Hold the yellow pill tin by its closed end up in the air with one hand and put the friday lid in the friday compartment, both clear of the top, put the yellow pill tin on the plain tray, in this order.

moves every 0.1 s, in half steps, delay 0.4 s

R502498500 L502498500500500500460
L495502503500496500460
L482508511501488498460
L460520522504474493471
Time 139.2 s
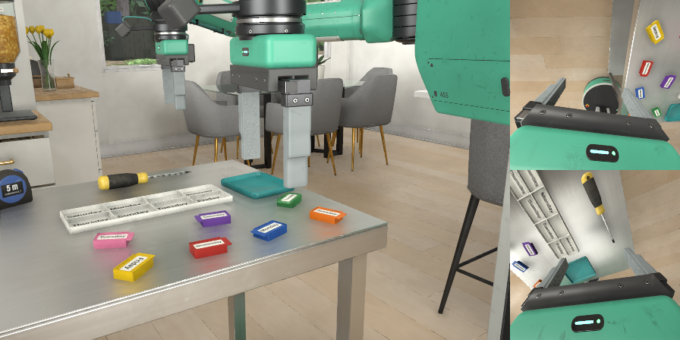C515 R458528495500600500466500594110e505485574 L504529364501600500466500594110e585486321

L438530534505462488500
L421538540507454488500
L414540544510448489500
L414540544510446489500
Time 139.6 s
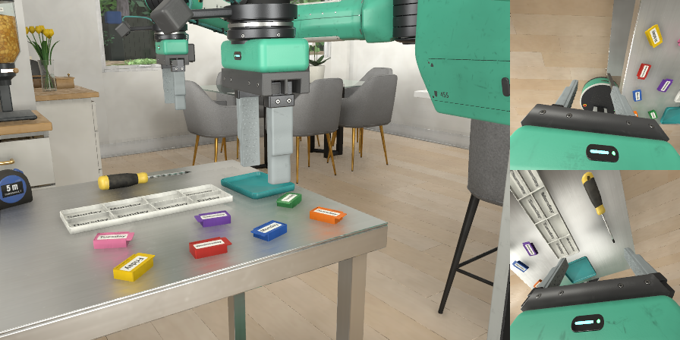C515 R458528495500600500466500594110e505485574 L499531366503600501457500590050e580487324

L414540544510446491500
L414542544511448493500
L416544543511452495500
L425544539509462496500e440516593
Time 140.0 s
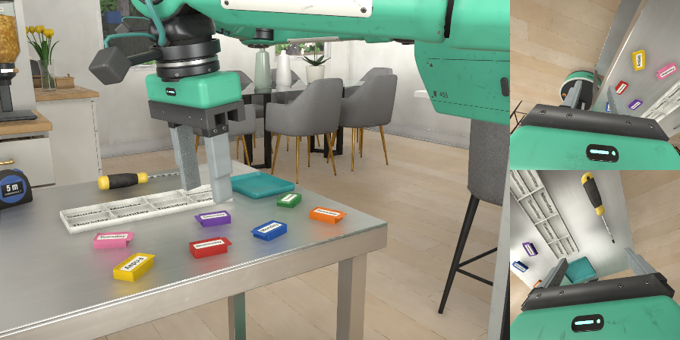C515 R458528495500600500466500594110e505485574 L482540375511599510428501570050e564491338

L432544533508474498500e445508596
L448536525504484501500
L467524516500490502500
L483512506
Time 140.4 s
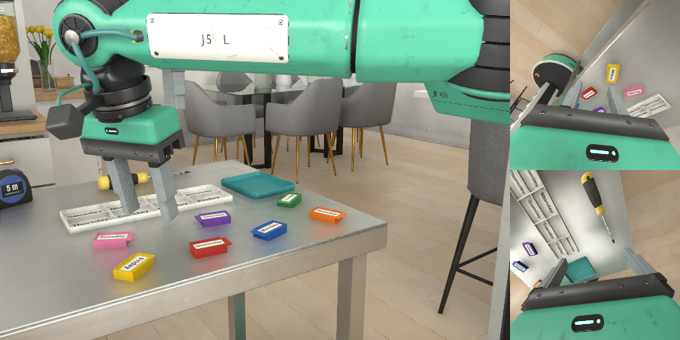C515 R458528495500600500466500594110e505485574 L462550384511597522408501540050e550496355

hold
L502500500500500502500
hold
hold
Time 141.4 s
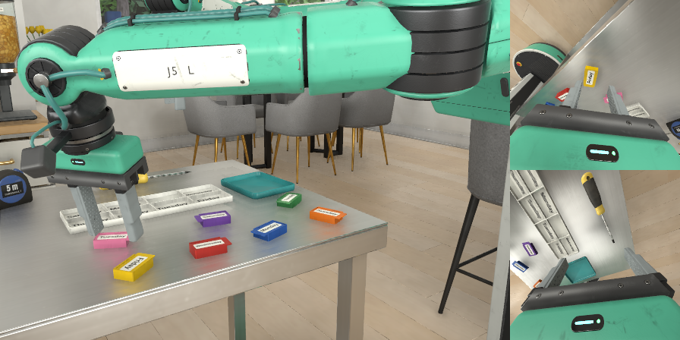C515 R458528495501600500466500594110e505485574 L455555387509597524406500535050e544497368

hold
hold
hold
hold
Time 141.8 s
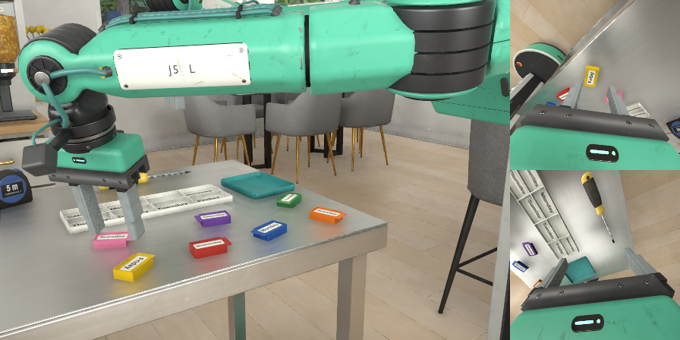C515 R458528495501600500466500594110e505485574 L456555387509597524406500535050e544497367

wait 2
L506510501
L510522500
L514538497
L514544497
L510546498
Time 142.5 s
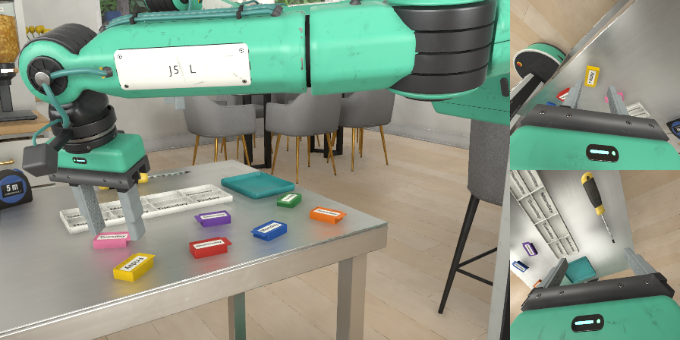C515 R458528495501600500466500594110e505485574 L456556387509597524406500535050e544497367

L506538499
L504526499
L504516501
L504506499
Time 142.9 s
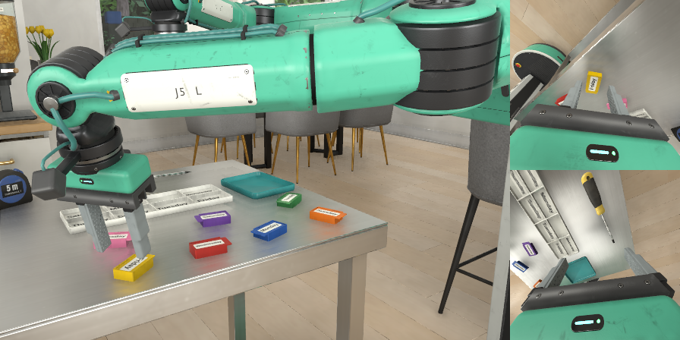C515 R458528495501600500466500594110e505485574 L458565387509597524406500535050e546502366

hold
hold
L504498499500500500469
hold
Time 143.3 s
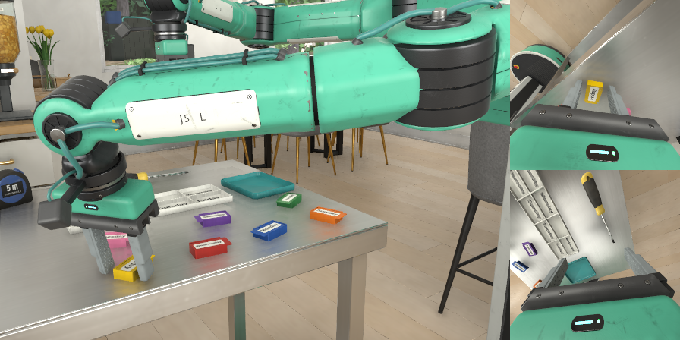C515 R458528495501600500466500594110e505485574 L458569387509597524406500535050e546504367

hold
hold
hold
hold
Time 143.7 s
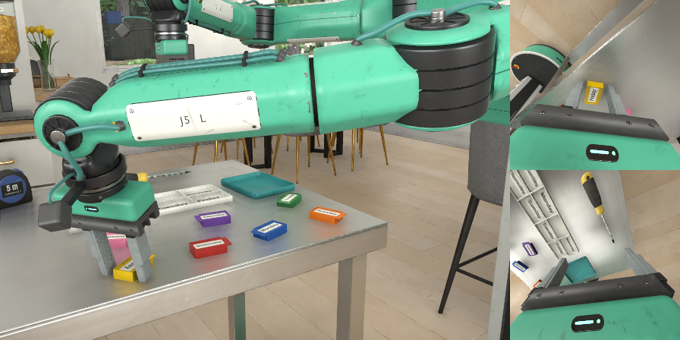C515 R458528495501600500466500594110e505485574 L458569387509597524406500534030e545504368

R504498499500500500460 L504486499
R505498497500500502460 L504468501
R513500487498494507460 L506444507500502502500
R524504472495488512460 L510428516500504502500e497468488
R539512449490478519477 L516422539502506500500e498462492
R555518429486468528500 L522426565502510500500e492472502
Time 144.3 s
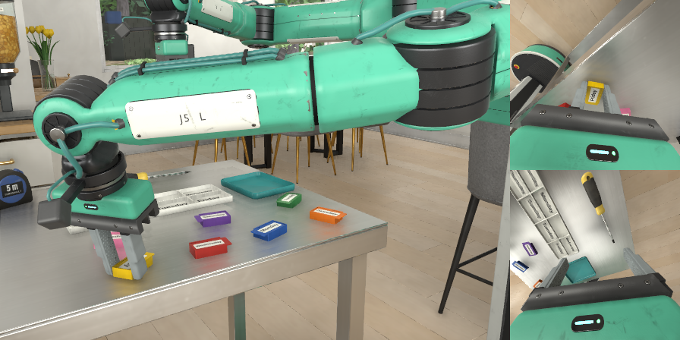C515 R458528495500600500466500594085e505485574 L458566387509597524406500535030e546503367

R564524417483462531500 L527444586500514498500e491484514
R568524414479462532500 L528458598500516500500e489488521
R569524411475460531500 L530474608500516500500
R567524412474460529500 L531484610500516500500
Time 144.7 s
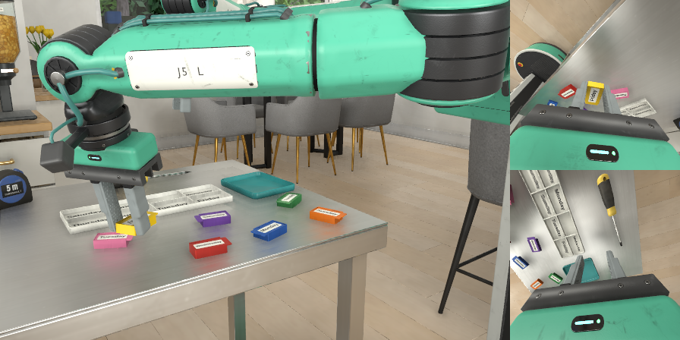C515 R465531485487599493453500588044e505487575 L460552395510597524408500539030e546497363

R553526415475464525500 L530490608500516498500
R535530417478470520500 L529492602502516500500
R510532430484480512500 L523496577502512500500
R489532439489488507500 L516496548500508500500
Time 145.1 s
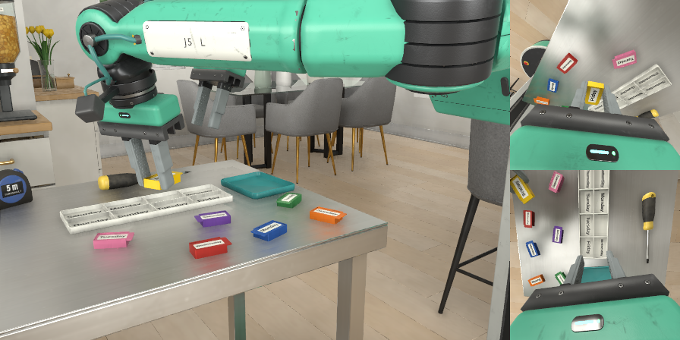C515 R479536467471591471430500571044e506493574 L465546417512597522413500549030e544495367

R481524455495494503500 L510498522
R485516473497496503500
R493506487
L504496499
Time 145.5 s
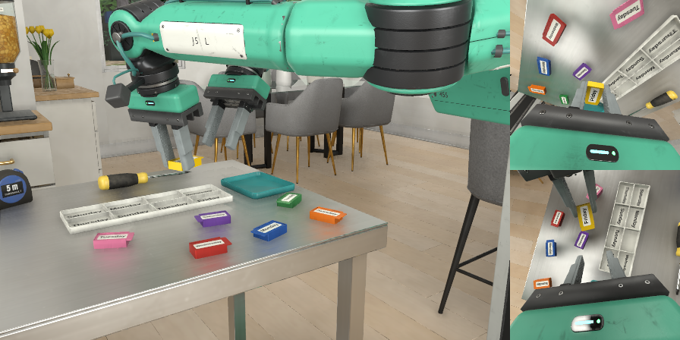C515 R482543452468584456419500559044e504500568 L469545434515597521418501557030e541496374

hold
hold
hold
hold
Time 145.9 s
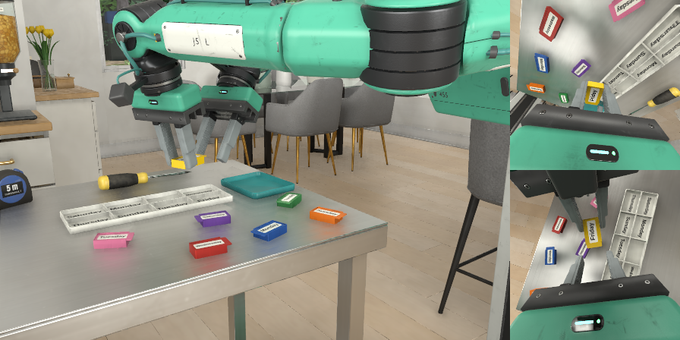C515 R479545449468583454418500557044e503502566 L470545435515597521418501557030e541496375

R504496499 L501498498
R506496499
hold
hold
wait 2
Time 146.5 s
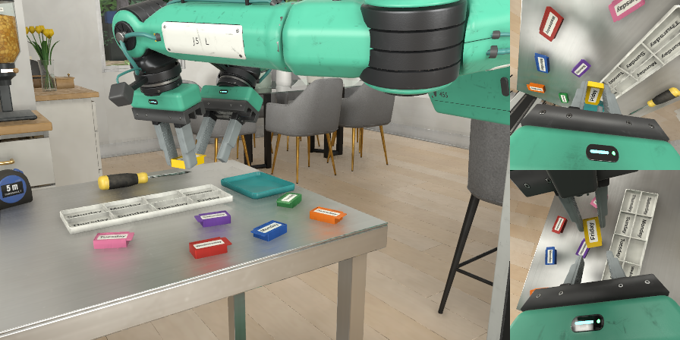C515 R479545449468583454418500558044e503502566 L469545434515597521418501557030e541496375

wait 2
L503498497
hold
R501496498
R499496494
R494498491500502500500
R488498486
R488496484
R491496488
R496496493
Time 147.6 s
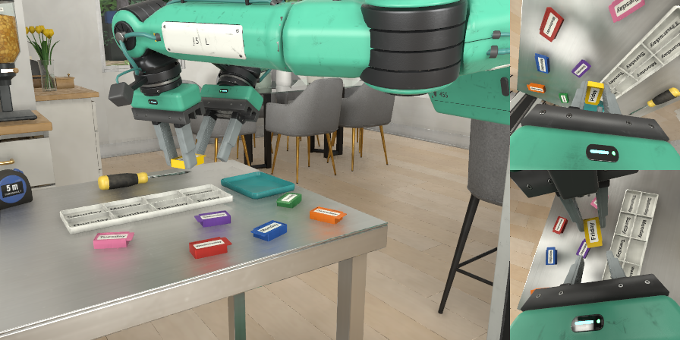C515 R479545448468583454418500558044e502502565 L470545434515597521418501557030e541496375

hold
hold
R502498500
hold
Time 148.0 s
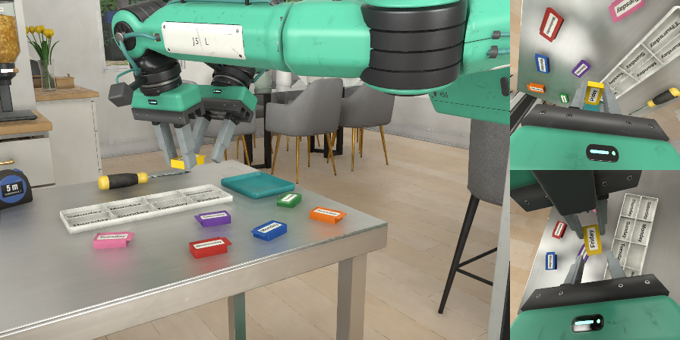C515 R476545445468583454419500558044e501502563 L469545434515597521418501557030e541496375

R502498500500500500472
hold
hold
hold
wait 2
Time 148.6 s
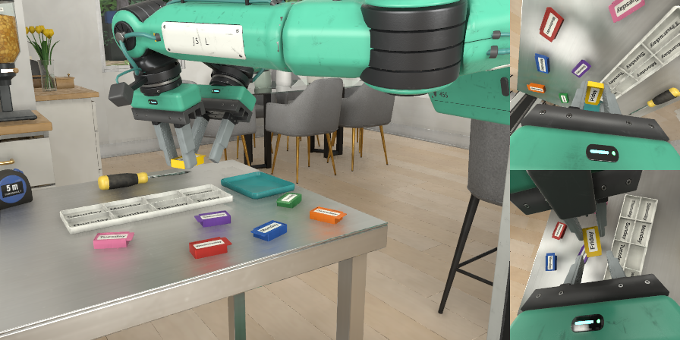C515 R476545445468583454419500558027e501502563 L469545434515597521418501557030e541496375

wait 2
R504498501
R507498504
R512498514
R518498522
R524498529
R527498535 L504498499
R529500534
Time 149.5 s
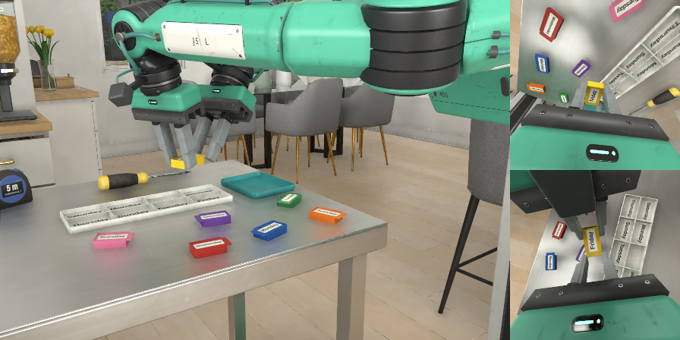C515 R477545447468583454419500558027e502502564 L469545434515597521418501557030e541496375

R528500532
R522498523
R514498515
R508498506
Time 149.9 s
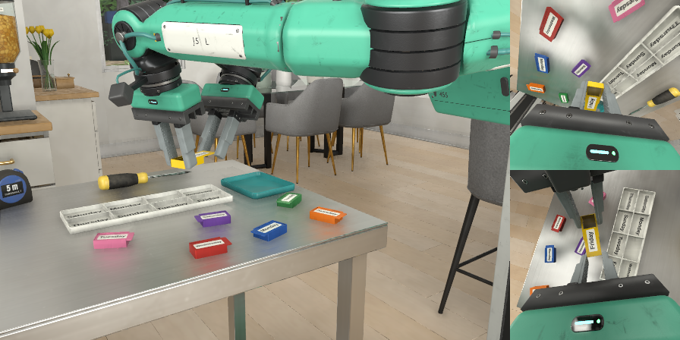C515 R481545453468583454419500558027e505501571 L469545434515597521418501557030e541496375

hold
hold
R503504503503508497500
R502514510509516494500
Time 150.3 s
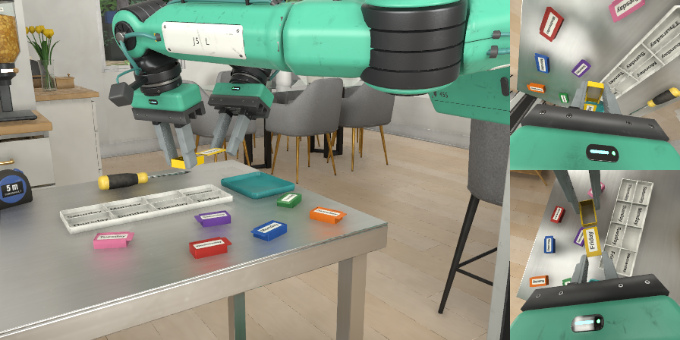C515 R485545458468583454419500558027e507501575 L470545434515597521418501557030e541496375

R500528516516526488500
R500540525522534480500
R502546526523540476500
R502544526521540476500
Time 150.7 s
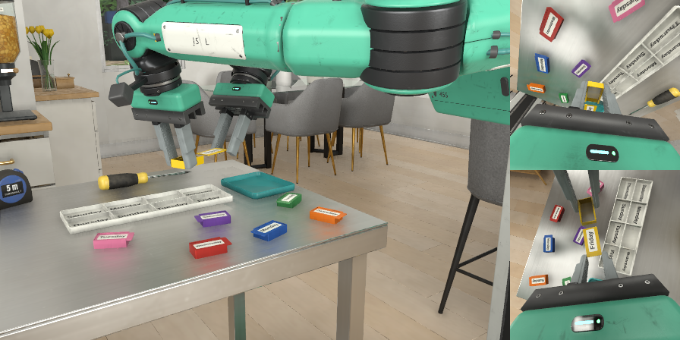C515 R485546459467585458422501563027e507501574 L470545434515597521418501557030e541496375

R503532522516530480500
R502520516511520485500
R502510508
R502502501501504498500
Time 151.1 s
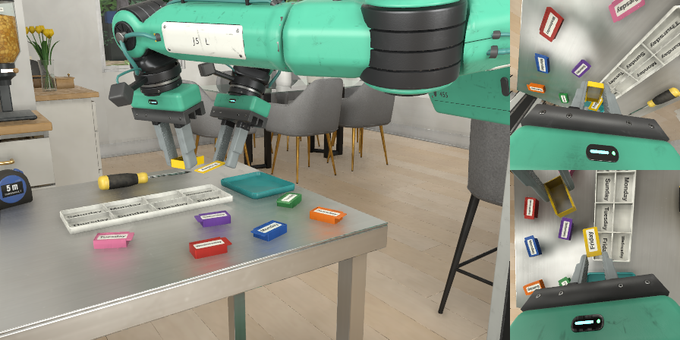C515 R485554463472593477439501579027e504503567 L469545434515597521418501557030e541496375

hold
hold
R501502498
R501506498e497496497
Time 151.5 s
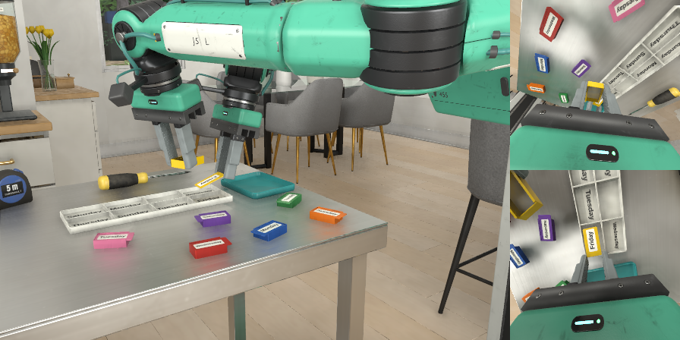C515 R484559466478597487449500586027e503504566 L470545434515597521418501557030e541496375

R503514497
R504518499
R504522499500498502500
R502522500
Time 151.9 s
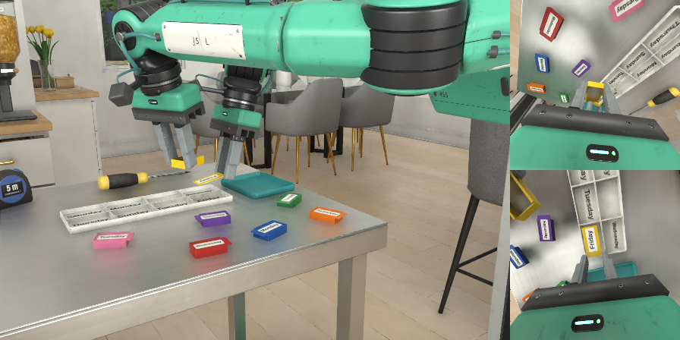C515 R484559466478597487449501586027e503504565 L470545434515597521418501557030e541496375

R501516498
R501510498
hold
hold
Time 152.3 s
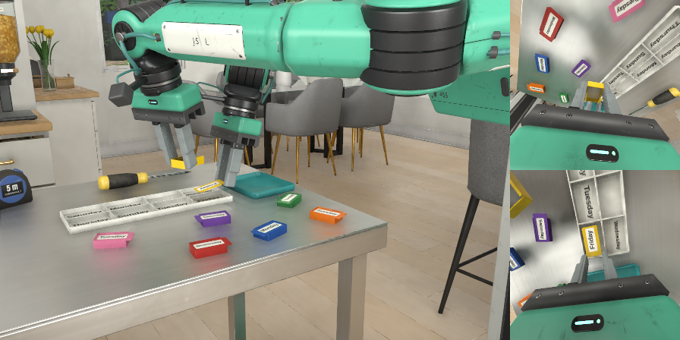C515 R484564466478597487449500586027e503505565 L470545434515597521418501557030e541496375

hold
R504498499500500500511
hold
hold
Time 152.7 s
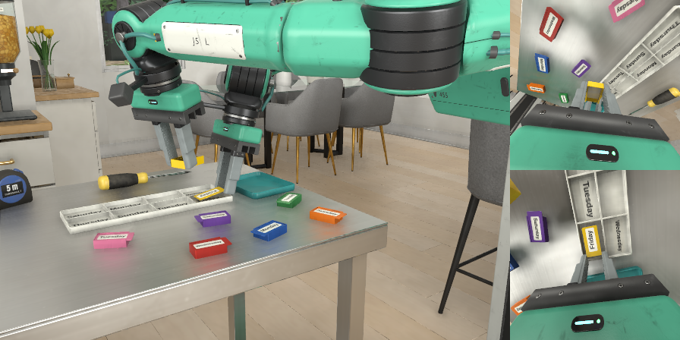C515 R484566466478597487449500586027e503506565 L470545434515597521418501557030e541496375

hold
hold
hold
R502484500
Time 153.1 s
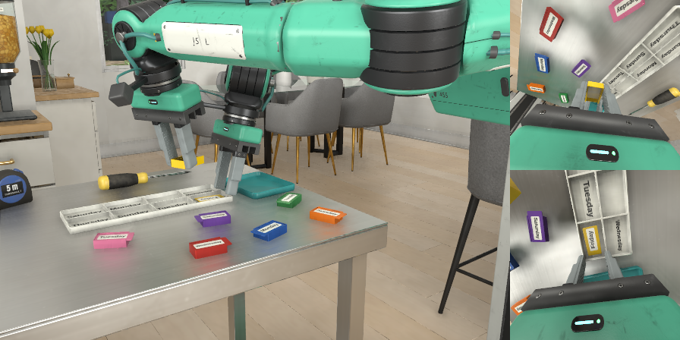C515 R484566466478597487449500586038e503506565 L470545434515597521418501557030e541496375

R500470502
R497448511
R492436527 L504498501
R486428551 L512500514e499498504
R478430569 L524504531e498504507
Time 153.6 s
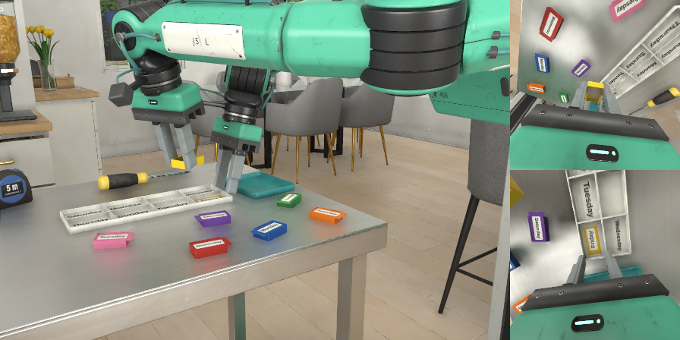C515 R484562466478597487449500586038e503505566 L469545434515597521418501557030e541496375

R473438583 L541508558e500512508
R468448590 L555512581e498520517
R467462594 L564516596e495518524
R466474599 L568516601
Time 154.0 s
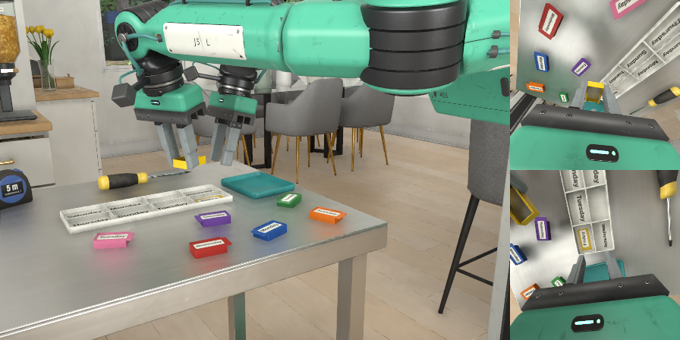C515 R480548478478597486449500586038e506498575 L472546439515597520418501557030e541496375

R465480603 L567520599
R463480604 L564524596
R466482599 L557532583502500500500
R468484590 L550536570
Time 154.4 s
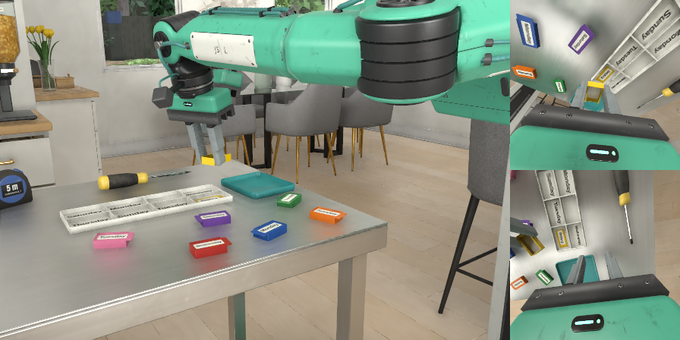C515 R474541496478597486449500586038e516492590 L483549456515597520418501557030e540500379

R475488568 L535532549
R486492545 L524522529
R495494520 L511510512
L505502503
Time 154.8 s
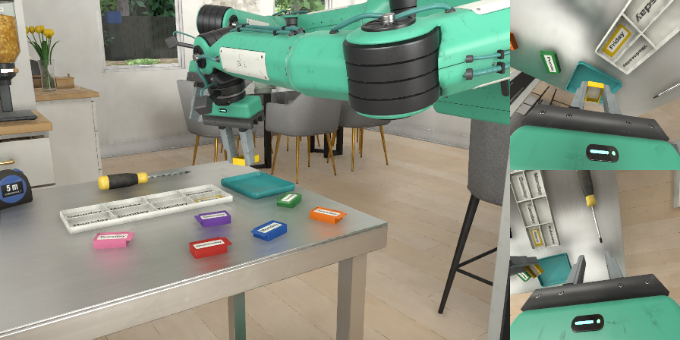C515 R466538516478597486449500586038e528489602 L495556474515597521418501557030e540506386

hold
hold
L504504501e497494505
L505512503e499502506
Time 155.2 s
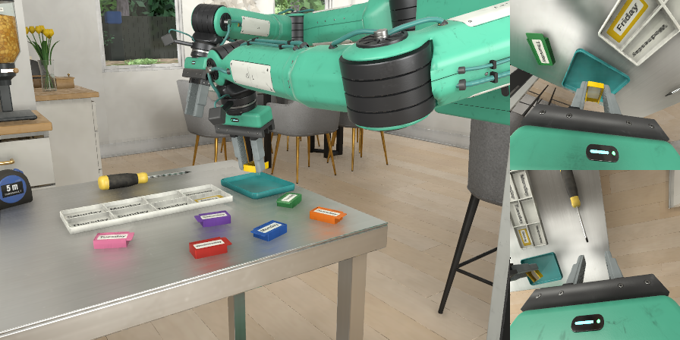C515 R464537522478597487449500586038e531488604 L497559479515597521418500557030e540508389

R504498499 L508524506e500510510
L508532508e503518512
L508530506
L505524503
L504514501
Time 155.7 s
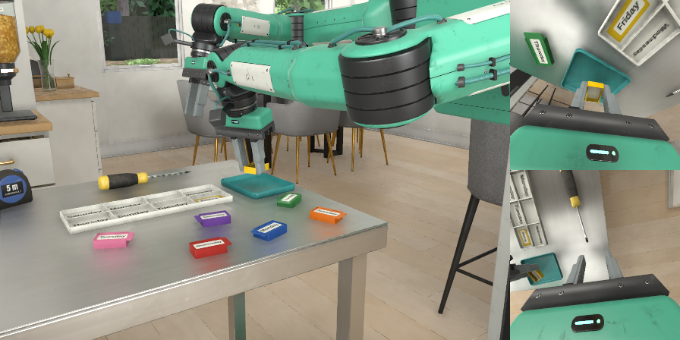C515 R464537522478597487449500586038e531488604 L498562479515597521418501557030e540508390

L502508500
hold
hold
hold
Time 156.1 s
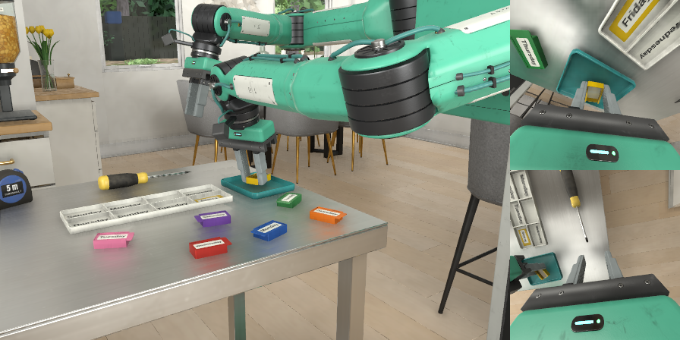C515 R464537522478597487449500586038e531488604 L499568481515597521418501557030e540511391

hold
L504498499500500500512
hold
hold
hold
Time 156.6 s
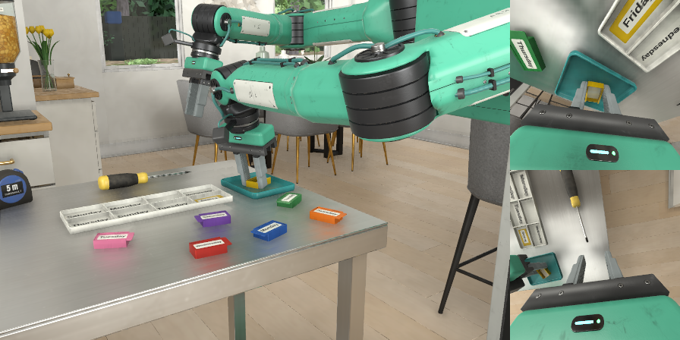C515 R464537522478597487449500586038e531488604 L499568481515597521418500557030e540512391

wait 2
L501482498
L499464496
L495436489
L489414478
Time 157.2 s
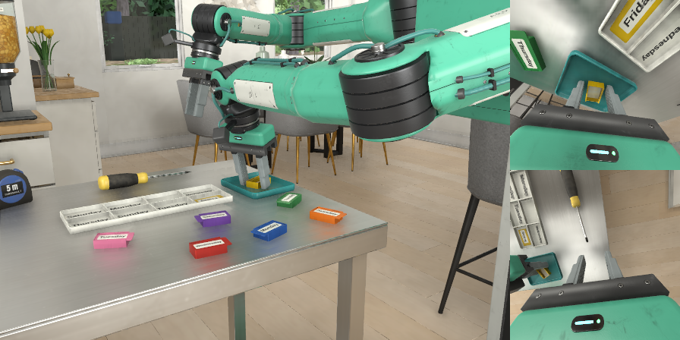C515 R464537522478597487449500586038e531488604 L499568481515597521418501557042e540512391

L480400468
L476402461e492446483
L479422466e493450487
L486448475e496468493
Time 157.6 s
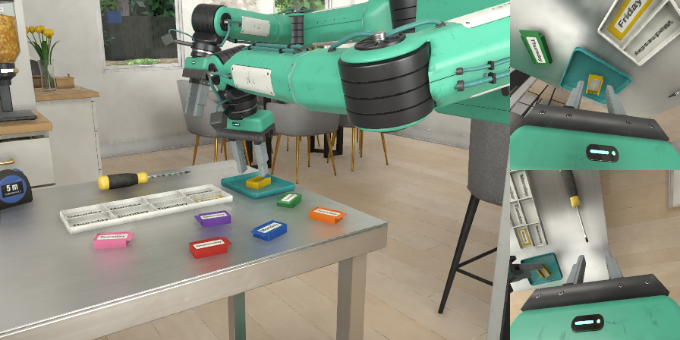C515 R464537523478597487449500586038e531488604 L497556479515597521418500557042e539506389

L495474489
L501490496
hold
hold
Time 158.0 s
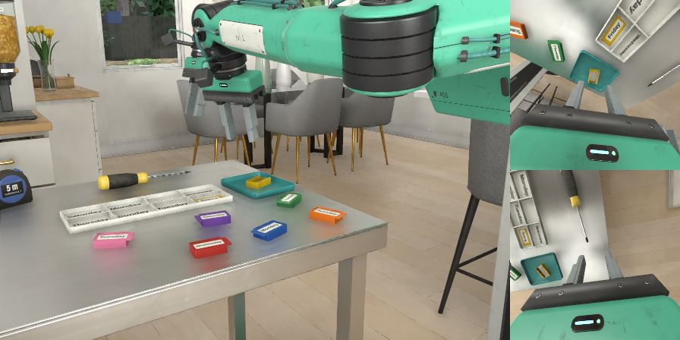C515 R464537522478597487449500586038e531488604 L492540472515597521418500557042e538497385

hold
hold
hold
hold
